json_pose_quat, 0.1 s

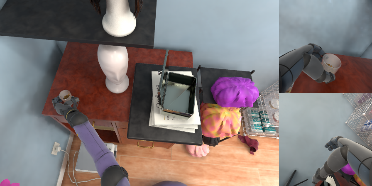R 494 -164 1123, 71 71 1, 70 -70 -11, 83, tips 17 -11 104, 26 92 107, 7 92 107. L 602 687 801, 81 16 -57, 19 -98 0, 46, tips 17 -7 106, 26 -69 107, 7 -69 107. Camera 273 307 1601, 45 1 -89, 9 -100 3
{"right": {"position": [0.494, -0.164, 1.123], "rotation": [0.305, -0.664, -0.234, -0.642], "gripper": 0.083, "thumb": [0.017, -0.011, 0.104], "index": [0.026, 0.092, 0.107], "middle": [0.007, 0.092, 0.107]}, "left": {"position": [0.602, 0.687, 0.801], "rotation": [0.045, -0.881, -0.086, -0.464], "gripper": 0.046, "thumb": [0.017, -0.007, 0.106], "index": [0.026, -0.069, 0.107], "middle": [0.007, -0.069, 0.107]}}

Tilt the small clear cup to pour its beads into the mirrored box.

{"left": {"gripper": 0.029, "thumb": [0.018, -0.021, 0.105], "index": [0.026, -0.059, 0.105], "middle": [0.007, -0.063, 0.106]}}
